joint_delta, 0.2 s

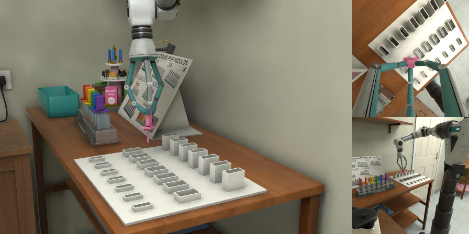R joints 36 93 -58 106 -96 81 54, 292 -504 146, -20 -8 -98, -76 64 10, 17, tips 0 -18 199, 17 11 199, -5 3 196. Torso joints 527. Base. Camera -843 -681 419, 97 8 -25, 8 -100 0

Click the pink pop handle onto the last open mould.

R519466530518495520260485t500510497i490485495m503499499 B500500500
